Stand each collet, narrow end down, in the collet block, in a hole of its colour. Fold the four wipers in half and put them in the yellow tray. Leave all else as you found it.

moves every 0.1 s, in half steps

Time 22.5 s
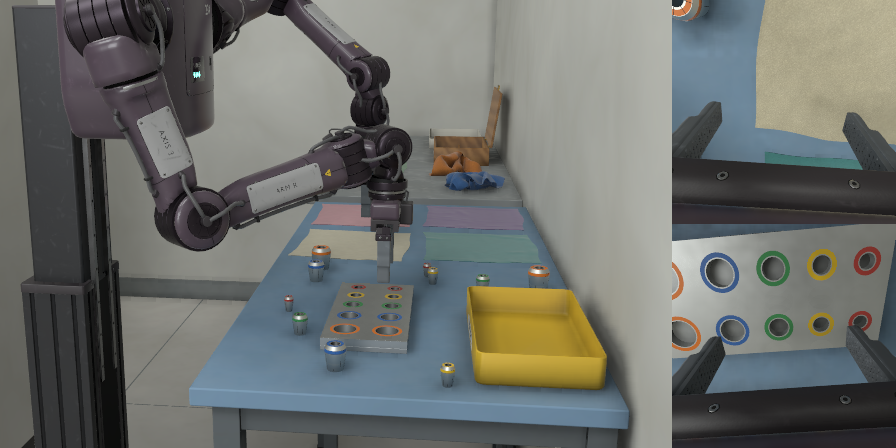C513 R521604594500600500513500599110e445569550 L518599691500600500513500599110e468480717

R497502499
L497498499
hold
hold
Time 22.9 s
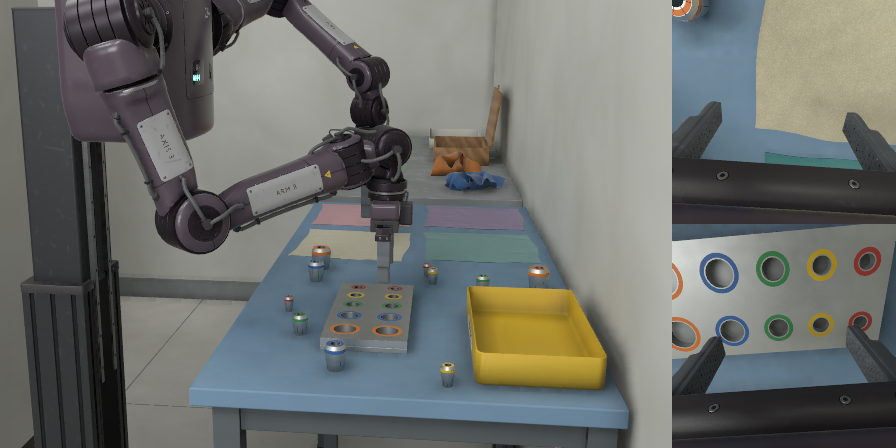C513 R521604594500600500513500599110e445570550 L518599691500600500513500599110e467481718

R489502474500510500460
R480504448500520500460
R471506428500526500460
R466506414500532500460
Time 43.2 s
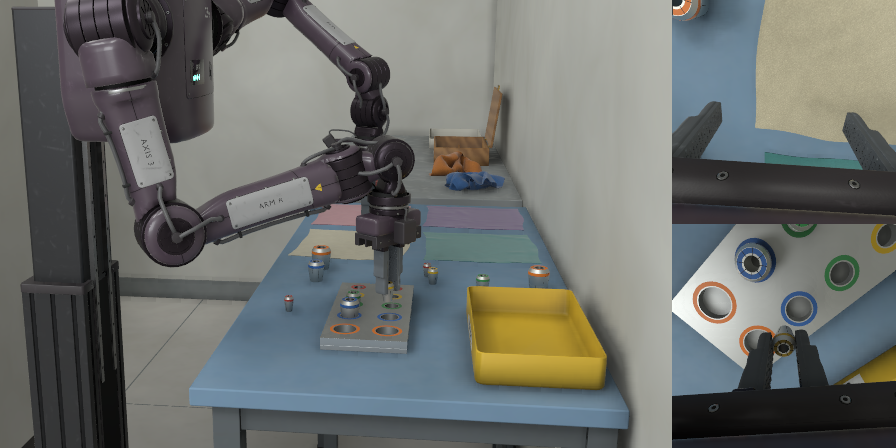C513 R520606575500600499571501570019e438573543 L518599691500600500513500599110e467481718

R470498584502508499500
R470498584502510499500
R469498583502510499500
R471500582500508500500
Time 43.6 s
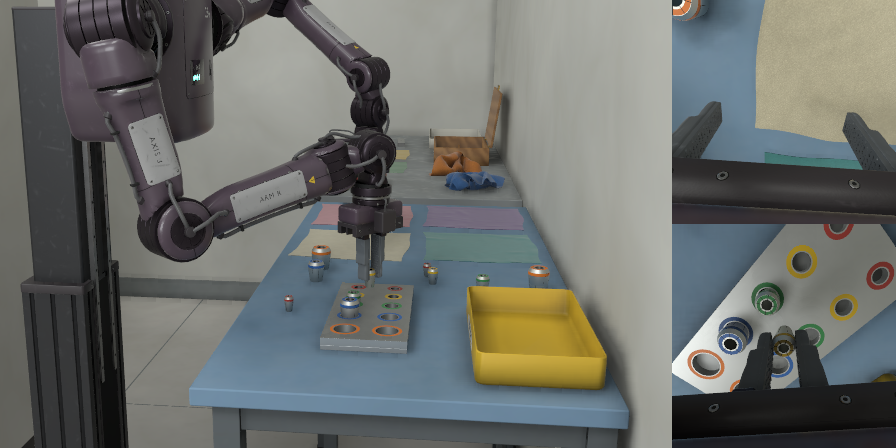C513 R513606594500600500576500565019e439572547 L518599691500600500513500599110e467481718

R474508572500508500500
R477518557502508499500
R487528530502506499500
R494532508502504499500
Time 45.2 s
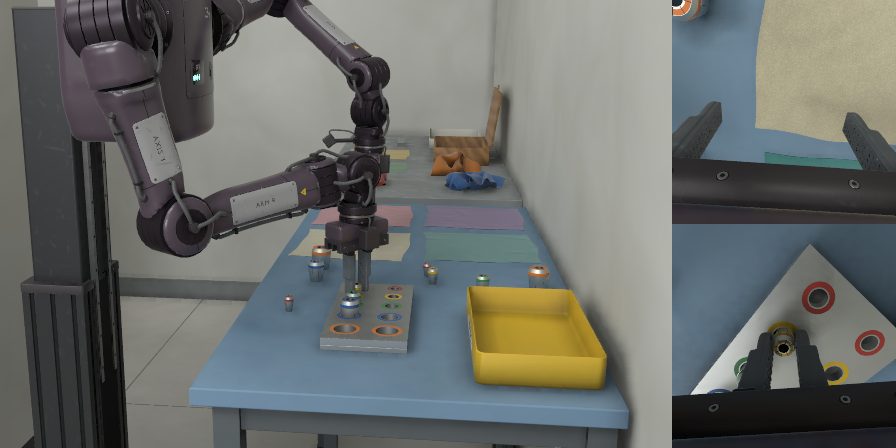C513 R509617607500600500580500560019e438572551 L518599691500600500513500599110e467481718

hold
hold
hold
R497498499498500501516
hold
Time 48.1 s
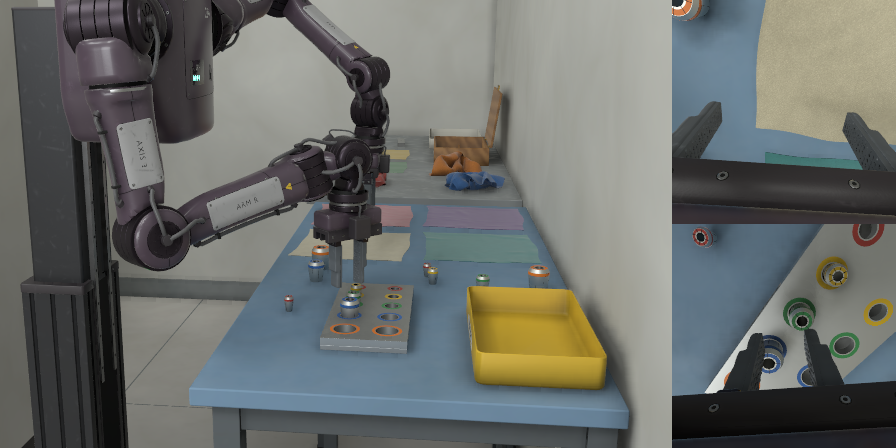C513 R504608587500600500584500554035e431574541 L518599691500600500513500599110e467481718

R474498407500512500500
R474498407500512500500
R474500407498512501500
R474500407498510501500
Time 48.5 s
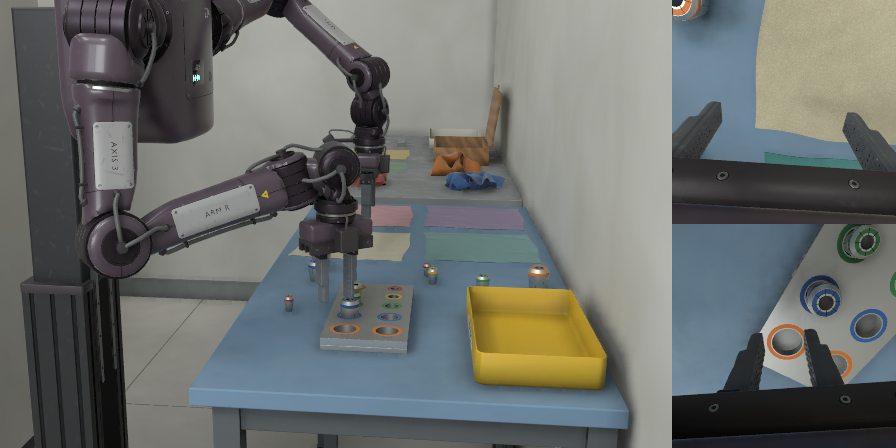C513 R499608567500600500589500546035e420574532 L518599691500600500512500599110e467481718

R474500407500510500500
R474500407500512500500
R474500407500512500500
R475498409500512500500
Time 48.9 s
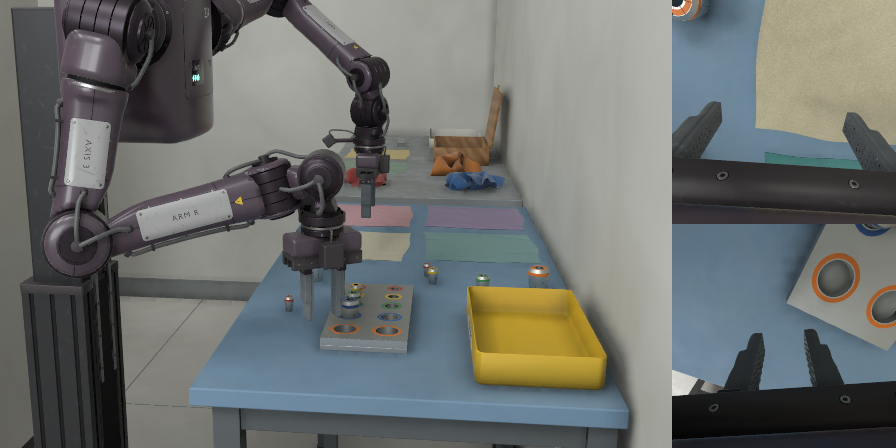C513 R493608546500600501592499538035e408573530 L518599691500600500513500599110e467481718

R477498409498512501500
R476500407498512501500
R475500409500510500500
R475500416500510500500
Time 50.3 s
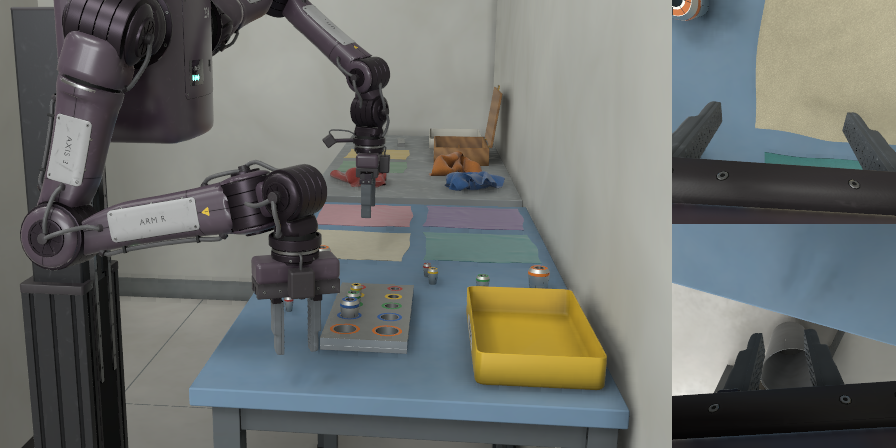C513 R485608514500600501597500525035e401572536 L518599691500600500513500599110e467481718

hold
R499500498
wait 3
L499498498
L501500496499504496500
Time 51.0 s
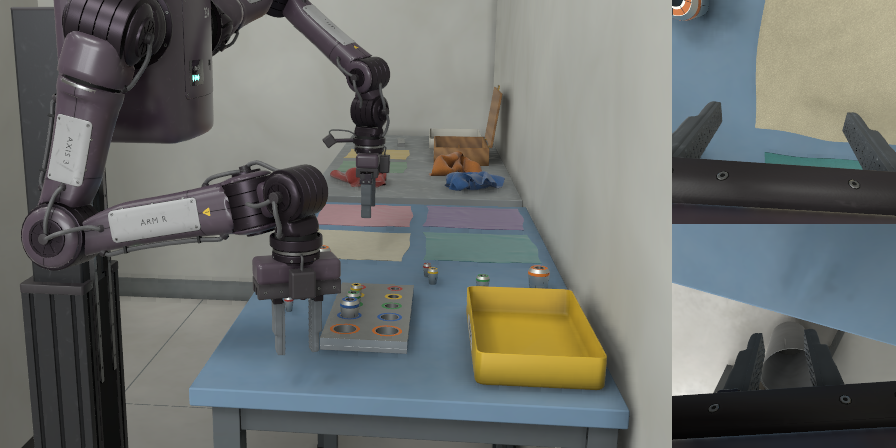C513 R486608514500600501597500525035e402572536 L518599691500600500513500599110e468481717

L504502492497508492500
L507504489497512491500
L512506485495514487500e487518511
L516508480496518482500e482526515
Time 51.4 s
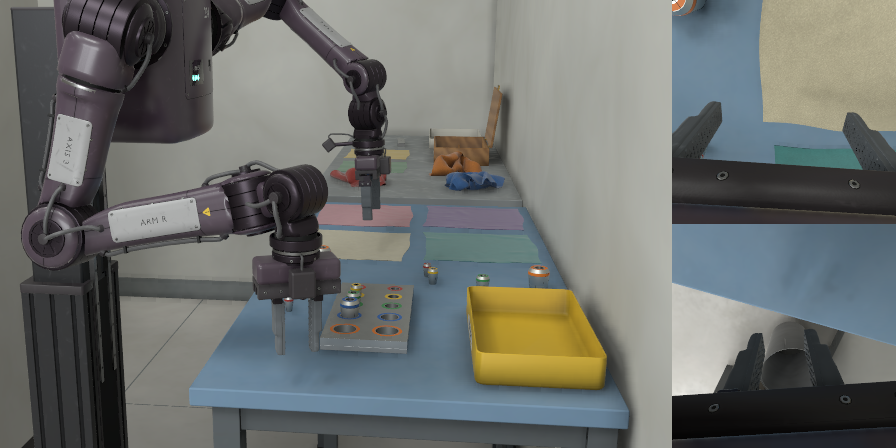C513 R486608514500600501597500525035e402572536 L521600689507600497521502598110e465483719

L519508476497522478500e478528516
L523504475496522476500e477526514
L528502476497522473500e472534516
L531498472500524468500e469538515
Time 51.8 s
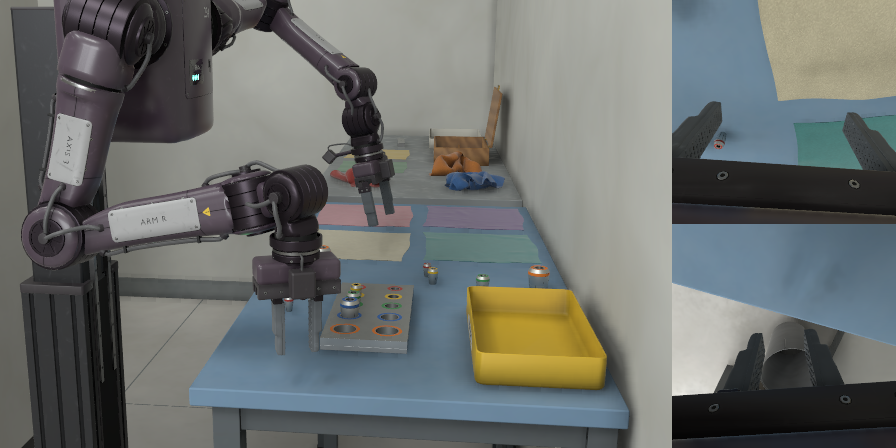C513 R486608514500600501597500525035e402572536 L526602684524597492538499593110e459490723

L535492473503524465500e464544517
L538484476506522462500e458550514
L536480481510518461500e455548511
L535472486514514461500e454554507
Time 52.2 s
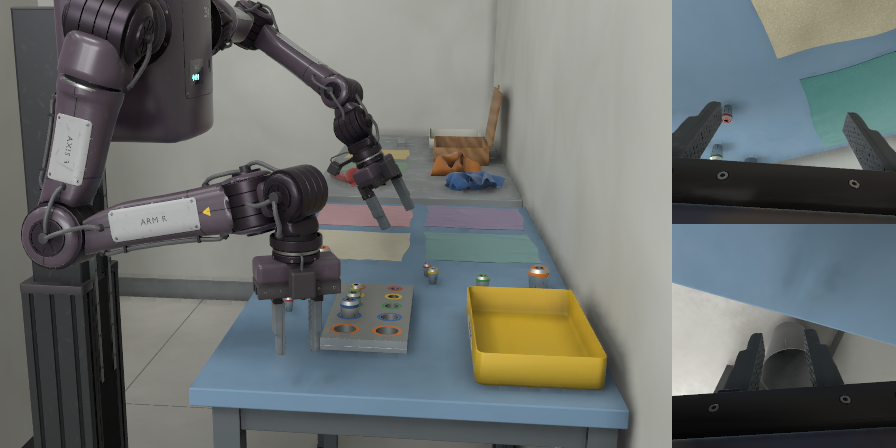C513 R486608514500600501597500525035e402572536 L535599679548587490550482585110e450501726

L533466493519510462500
L528460503524506464500e448558501
L522456516527500467500e443564494
L513456525531496472500e444564490
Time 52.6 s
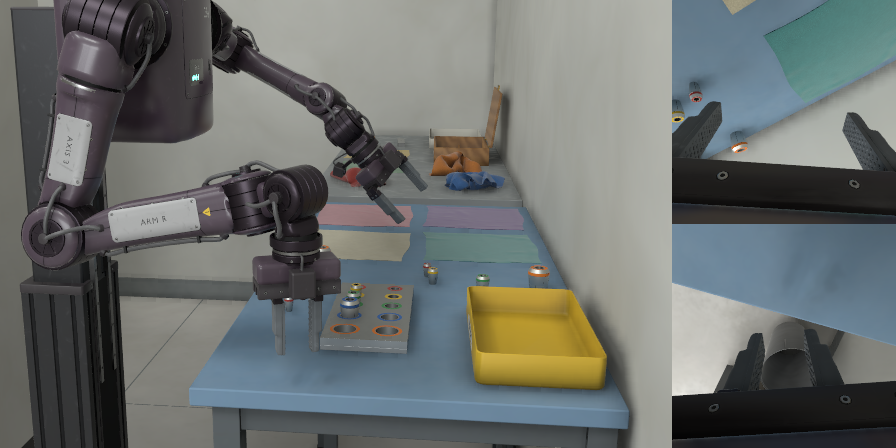C513 R486608514500600501597500525035e402572536 L542591680569572501546455577110e438514726

L501460534533492480500e445564483
L491466541534488488500e445566477
L480476545533486497500e448564472
L470486547532486506500e452564466
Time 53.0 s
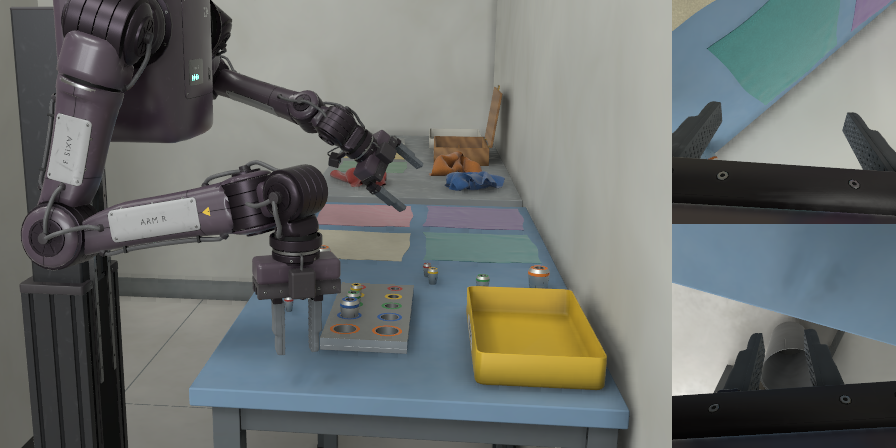C513 R486608514500600501597500525035e402572536 L541584689574563524535433566110e425529721

L462496543531488515500e457564460
L454504537527490522500e462562456
L447514529522492528500e467558452
L445520519517496532500e470556449
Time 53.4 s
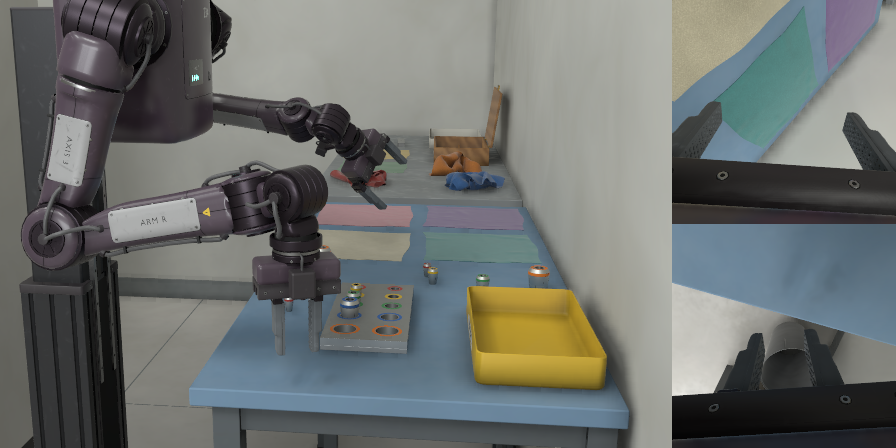C513 R486608514500600501597500525035e402572536 L531586697561567543542427554110e415543711

L443526507512500536500e475552447
L440528498509504537500e480548441
L440530487503506539500e482546441
L441532476497510539500e488542441
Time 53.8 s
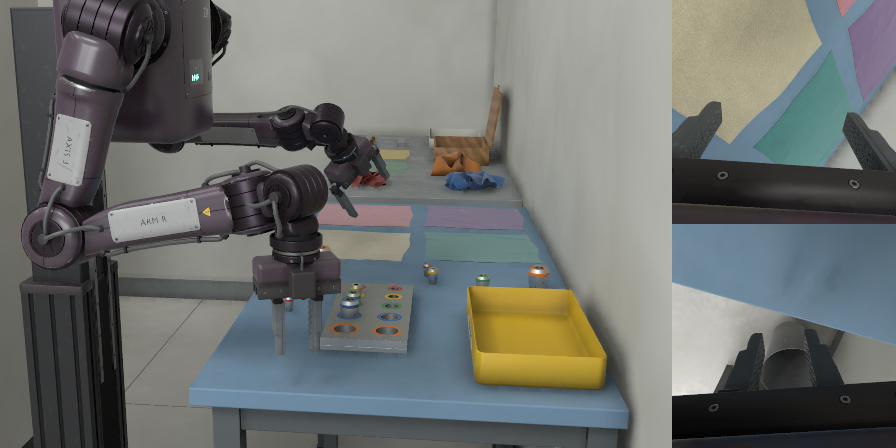C513 R486608514500600501597500525035e402572536 L518592697540579545563440549110e409554697

L443530469494512538500
L445528462489514536500e490534442
L451524458486518532500e493534437
L454520452483518529500e497528442
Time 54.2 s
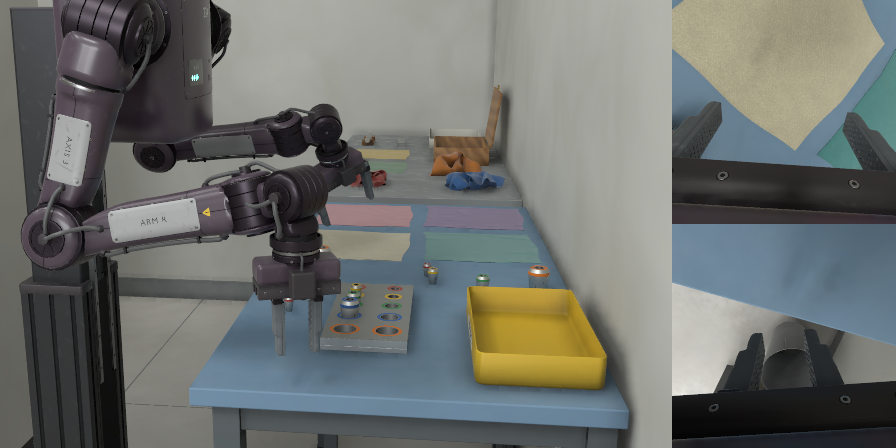C513 R486608514500600501597500525035e402572536 L506599689522591534582464545110e407562683

L460518451481520526500e499522448
L463514449481520524500e499518449
L466510450481518519500e501516453
R498500501 L471508453480518515500e502514457
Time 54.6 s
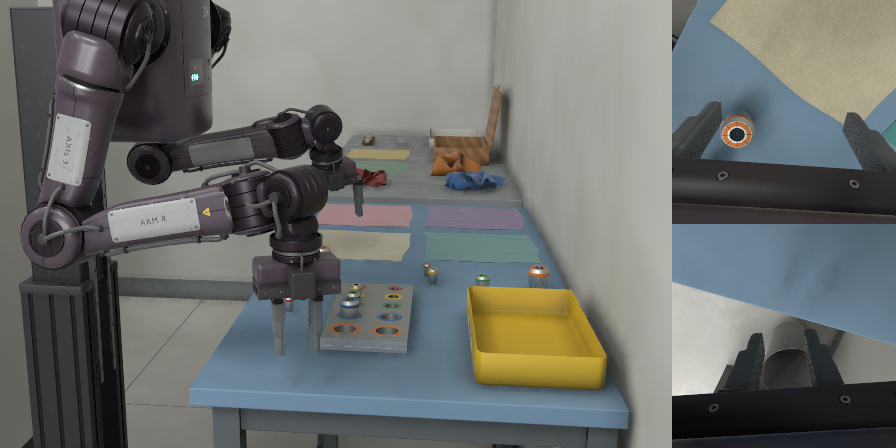C513 R486608514500600501597500525035e402572536 L498602678509598518592485535110e406566672

L477504457481516513500
L481502462484514510500
L483502468486512509500e503506473
L486500473489510506500e504504482
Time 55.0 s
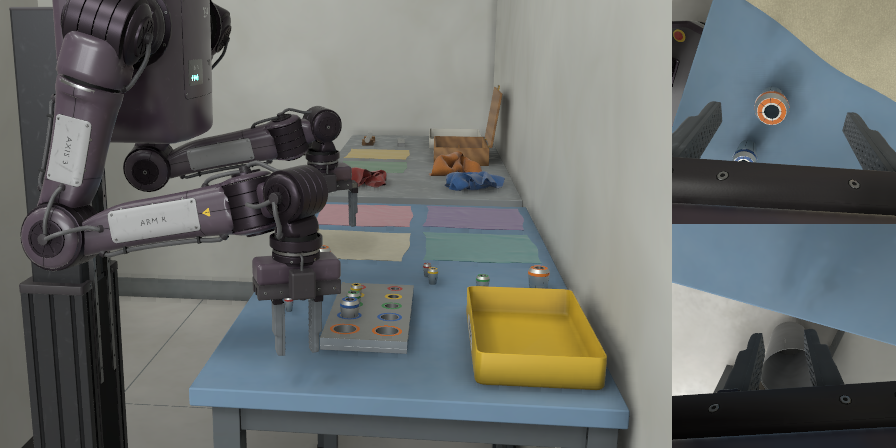C513 R486608514500600501597500525035e402572536 L494603669502600505597497526110e406568664

L491498480491508503500e504504486
L494498487494504502500e503502490
Le502500495
hold
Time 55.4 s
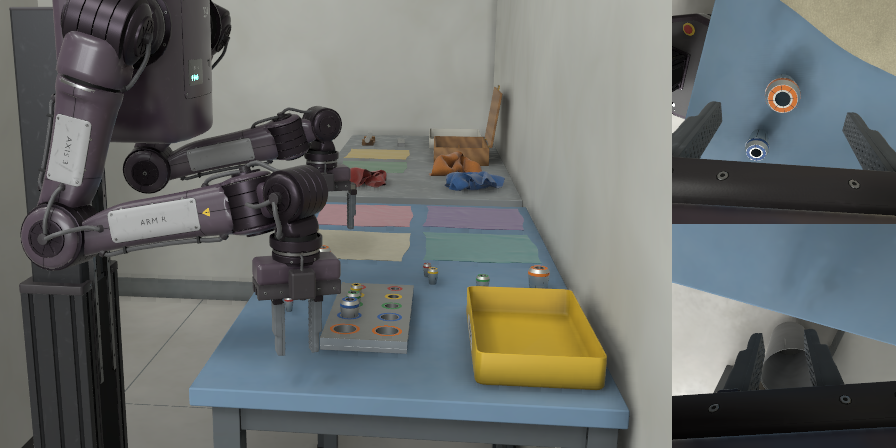C513 R486608514500600501597500525035e402572536 L493603666500600500598500522110e406569662

hold
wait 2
L496500501
hold
L496498501
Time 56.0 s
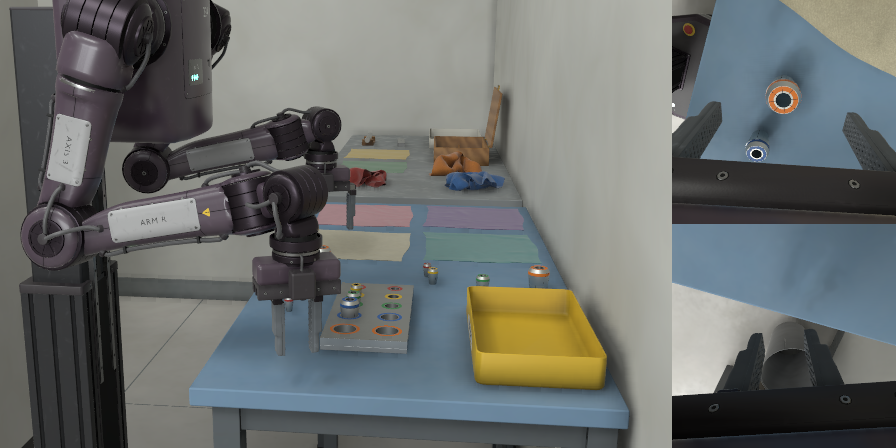C513 R486608514500600501597500525035e402572536 L493603666500600500597500522110e406569662

hold
hold
L497502499500502500460
L497510499500502500460
L498520501500500500460
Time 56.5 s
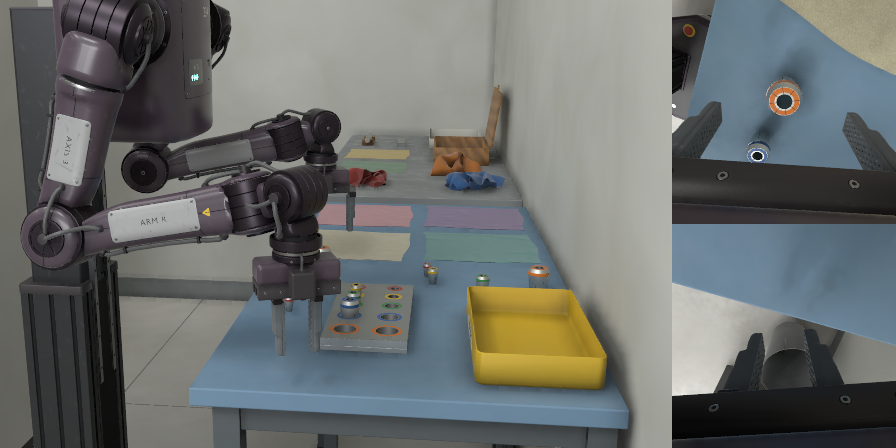C513 R486608514500600501597500525035e402572536 L493605666500600500598500521110e406568661

L500532500
L500538500
L497540499500500500463
L498540501
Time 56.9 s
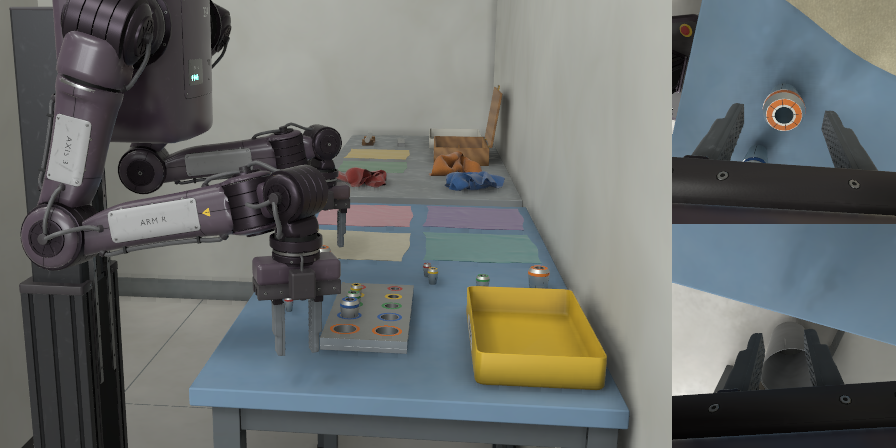C513 R486608514500600501597500525035e402572536 L493613666499600500598500522063e405568658

L498532501
L498520501
L498510501
hold
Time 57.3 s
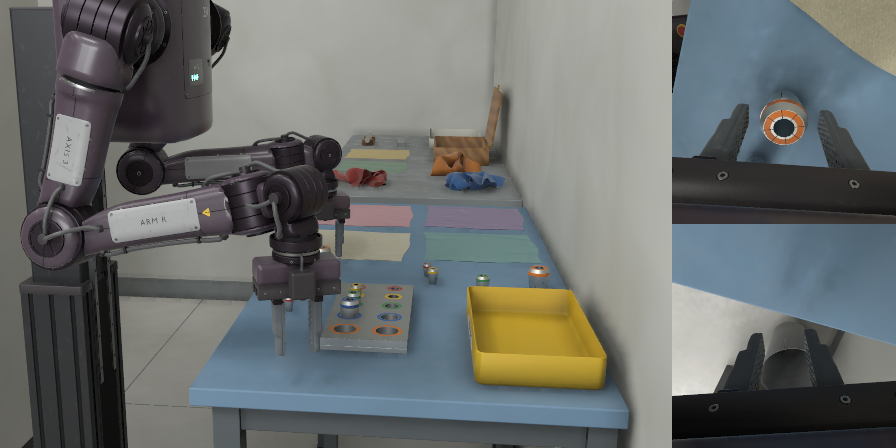C513 R486608514500600501597500525035e402572536 L493617666500600500598500522062e405568655

hold
L498498501500500500469
hold
hold
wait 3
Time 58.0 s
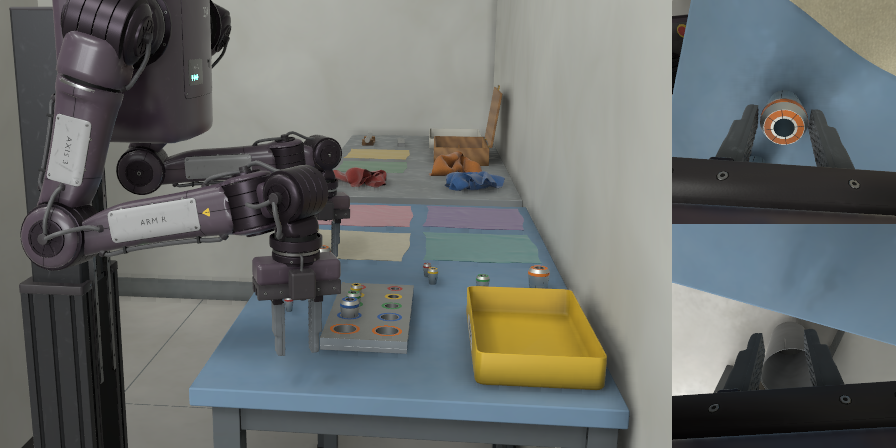C513 R486608514500600501597500525035e402572536 L493617666500600500598500522040e405568655

hold
hold
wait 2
L498476501
L497454499
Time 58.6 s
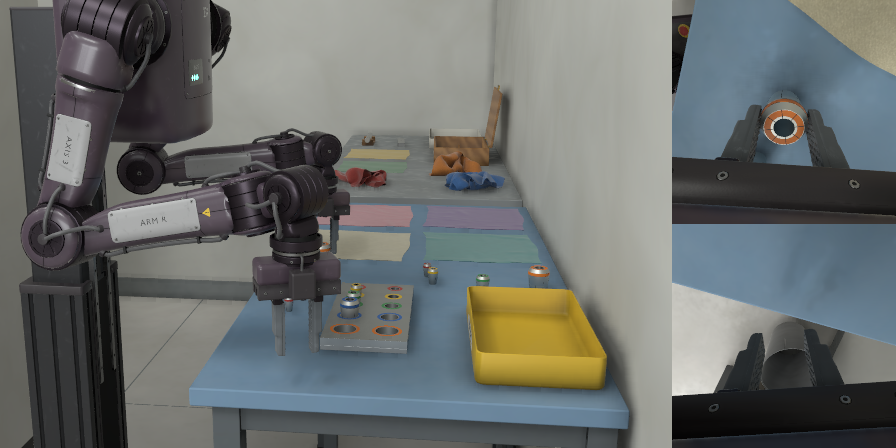C513 R486608514500600501597500525035e402572536 L493614666500600500598500522040e405568656

L497442486499502498500e505500532
L498440469500506500500
L496462446500506500500
L497486425498506501500
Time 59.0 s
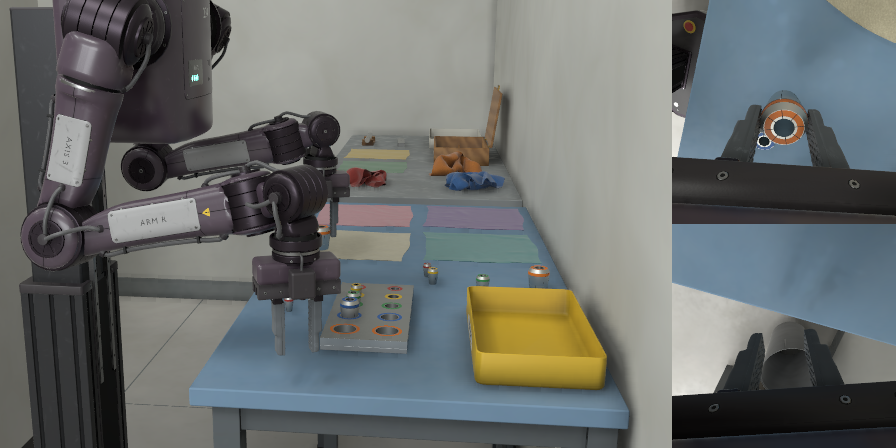C513 R486608514500600501597500525035e402572536 L492605657500600500598500518040e405568664

L496498415498508501500
L498498414499508498500
L498498414499508498500
L496498415498508501500
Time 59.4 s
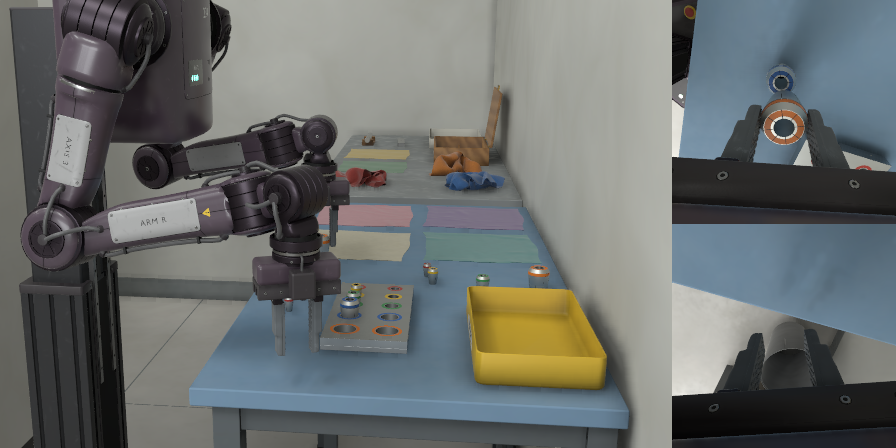C513 R486608514500600501597500525035e402572536 L492605638500600500599500512040e410568671

L496498415498508501500
L498498414499508498500
L498498414499506498500
L498496414498506501500
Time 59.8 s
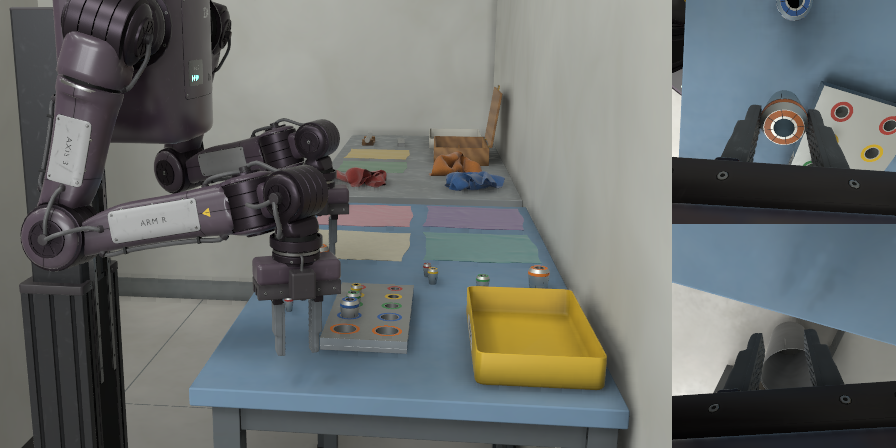C513 R486608514500600501597500525035e402572536 L492605619500600501600500507040e421571672

L498496414498506501500e555514475
L497498412
L498498414
L498496414
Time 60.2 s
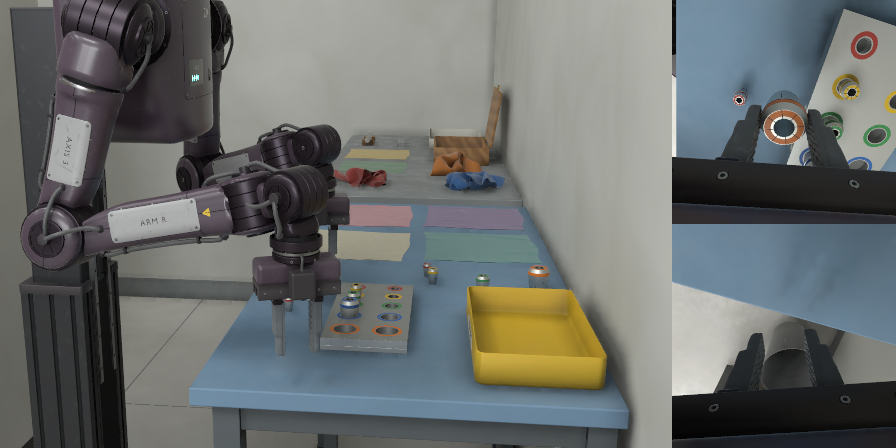C513 R486608514500600501597500525035e402572536 L491605600500600500600500505040e432574665

L496496421
L497496431
L498496446
L497496461
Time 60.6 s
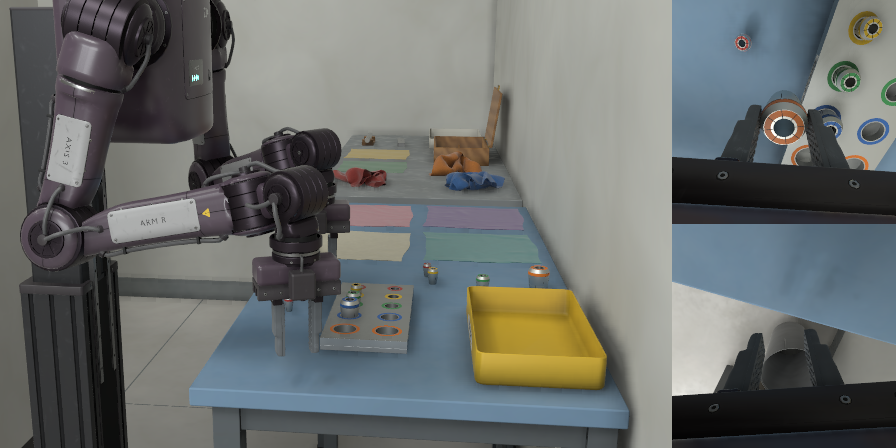C513 R486608513500600501597500525035e402572536 L491604585500600500600500505040e440575656

L497498480
L498498494
hold
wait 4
L499496504
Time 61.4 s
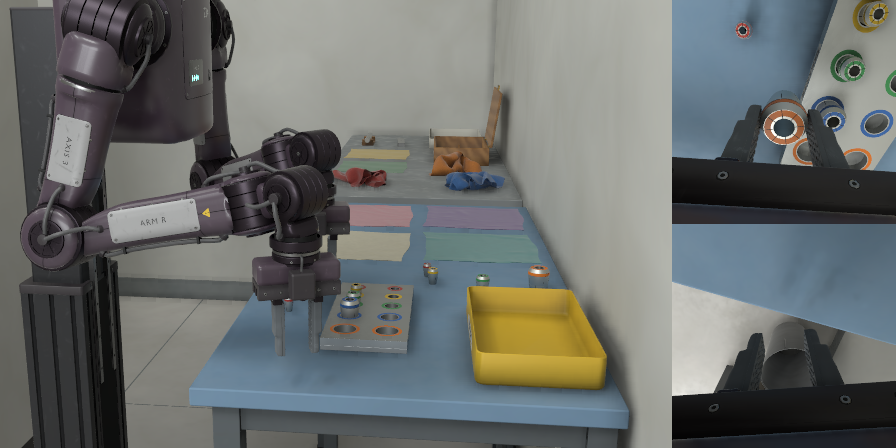C513 R486608514500600501597500525035e402572536 L491605583500600500600500505040e441575654

hold
L499498503
hold
B500500499
B500500489
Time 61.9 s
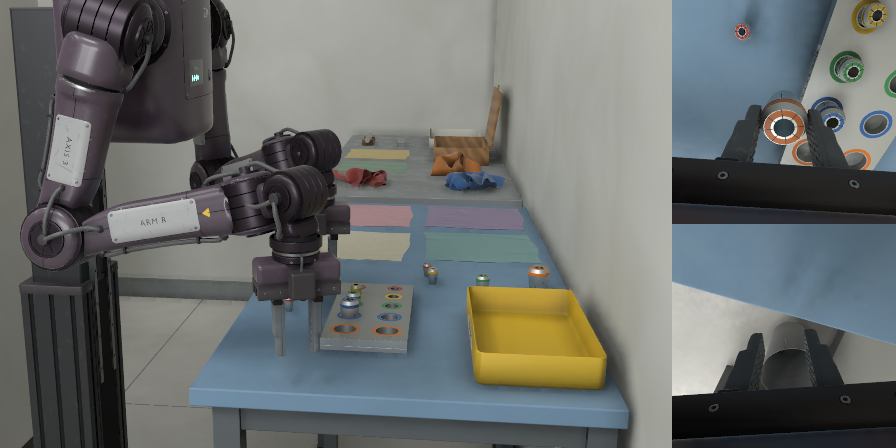C513 R486608513500600501597500525035e402572536 L491605584500600500600500505040e441575654

B500500472
B500500458
B500500456
B500500466
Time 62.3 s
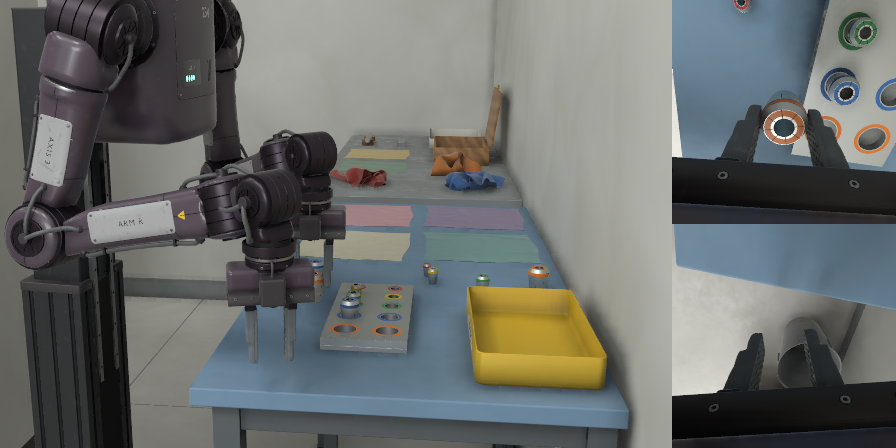C513 R476608506500600501599500514035e395572538 L489604575500600500600500494040e447575651

B500500483
hold
hold
hold
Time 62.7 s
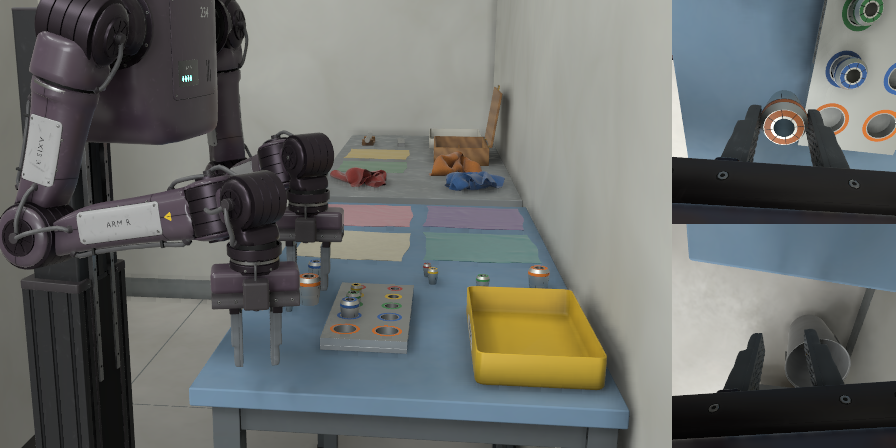C513 R473608504500600501599500511035e393572538 L488605573500600500600500491040e448575650

hold
hold
L509502495
L521506486
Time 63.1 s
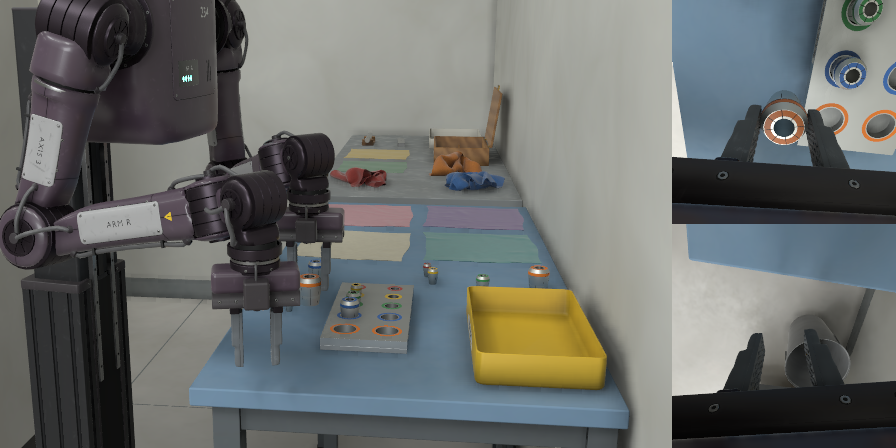C513 R473608504500600501599500511035e393572538 L489605572500600500600500491040e449575649

L531508479
L538510474
L541512471
L538512474
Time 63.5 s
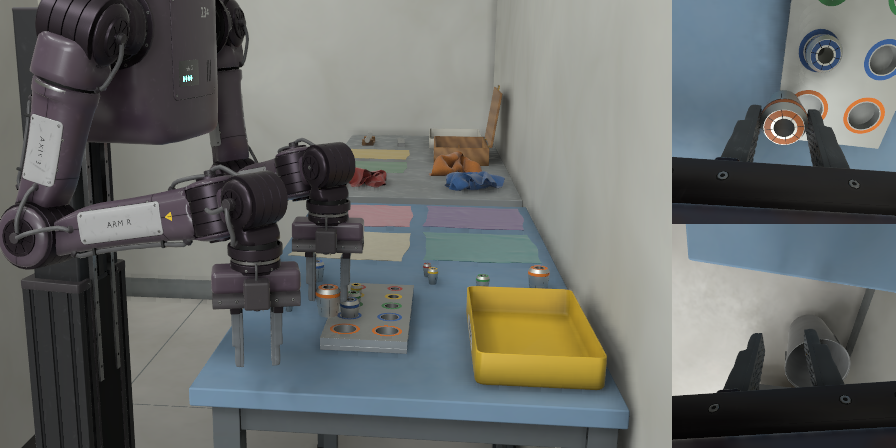C513 R473608504500600501599500511035e393572538 L498608566500600500600500491040e452574641

L530510483
L520508491
L510504499
hold
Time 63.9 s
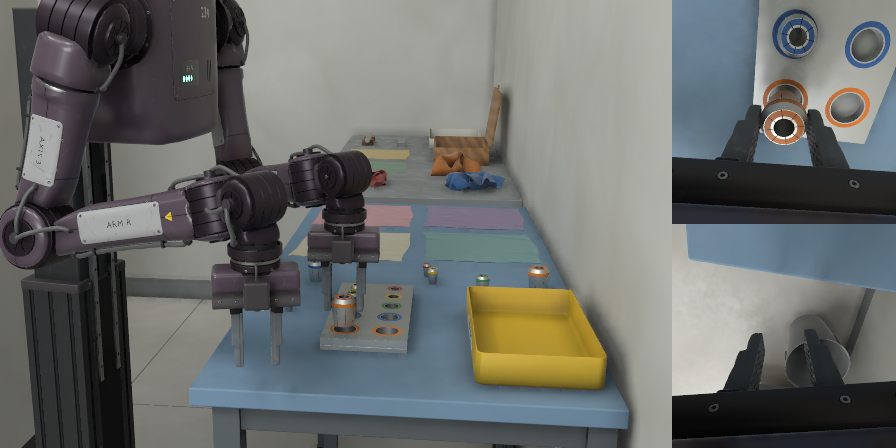C513 R473608504500600501599500511035e393572538 L503610563500600500600500491040e454573637

hold
hold
L499502503
L499506503
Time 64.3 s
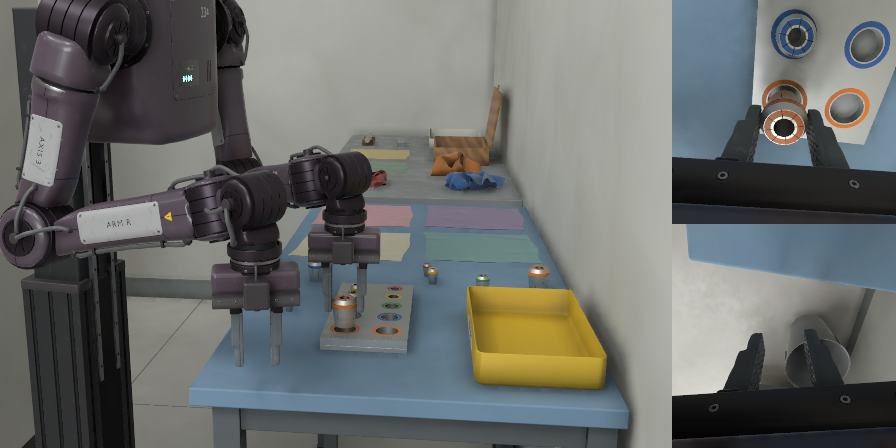C513 R473608504500600501599500511035e393572538 L503611563500600500600500491040e454573637

L497508503
L497508503
L499510503500502500500
L499512503
